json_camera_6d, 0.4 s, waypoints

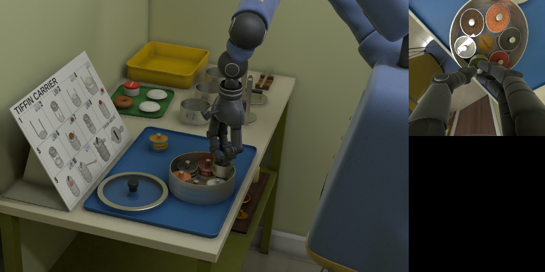R 56 52 1829, -6 88 47, -51 -43 74, 0, tips 0 -11 177, 15 11 178, -15 9 178. Camera 1011, 6 -88 -47
{"arm": {"position": [0.056, 0.052, 1.829], "rotation": [-0.856, 0.201, -0.477, -0.514, -0.433, 0.740], "gripper": 0.000, "thumb": [0.000, -0.011, 0.177], "index": [0.015, 0.011, 0.178], "middle": [-0.015, 0.009, 0.178]}}

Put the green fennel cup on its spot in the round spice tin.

{"arm": {"position": [0.055, 0.079, 1.844], "rotation": [-0.856, 0.201, -0.477, -0.514, -0.434, 0.740], "gripper": 0.000, "thumb": [0.000, -0.008, 0.175], "index": [0.015, 0.008, 0.177], "middle": [-0.015, 0.006, 0.177]}}
